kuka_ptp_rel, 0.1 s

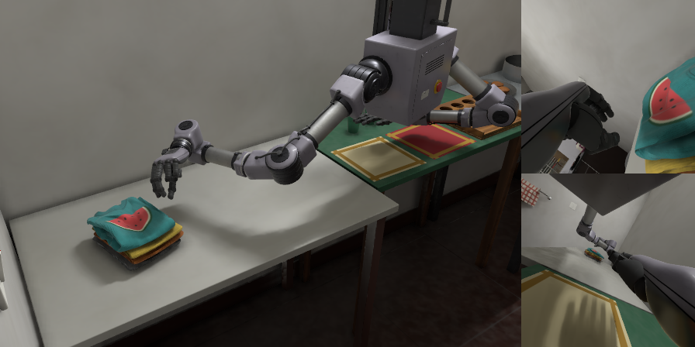R joints -61 14 141 -96 60 96, 108 -39 862, 9 60 -80, 36 72 58, 29, tips 55 104 74, 30 143 97, 5 154 102, -20 144 98, -44 122 85. L joints 2 62 79 -14 -110 77, 276 799 964, -51 48 -72, 14 -78 -61, 28, tips 15 -25 124, 22 -68 125, 5 -69 125, -11 -40 66, -27 -37 60. Torso joints 349. Base. Camera -676 1438 1703, 58 -63 -52, -74 -67 -2

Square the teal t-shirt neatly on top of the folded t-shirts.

R: GRIP(28.9)
L: PTP_REL {A1 0.02, A2 -0.15, A3 -0.10, A4 -0.14, A5 0.09, A6 0.03}
L: GRIP(28.4)
